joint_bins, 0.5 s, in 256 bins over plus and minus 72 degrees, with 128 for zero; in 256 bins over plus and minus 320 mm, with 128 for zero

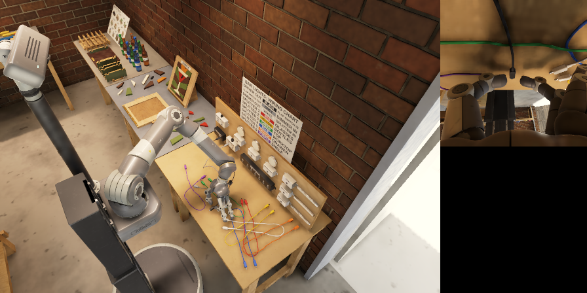R joints -39 82 -43 97 -107 -67 -110, 452 -8 865, -43 -14 -89, 13 -99 10, 23, tips 0 -25 158, 30 123 159, 0 22 160, -30 124 157. Torso joints 985. Base. Camera 19 -713 2280, 38 56 -74, 83 -56 0

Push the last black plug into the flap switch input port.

129 130 129 126 128 129 128 40 128 128 128 128 128 128 128 128 128 128 128 128 128 128 128 128
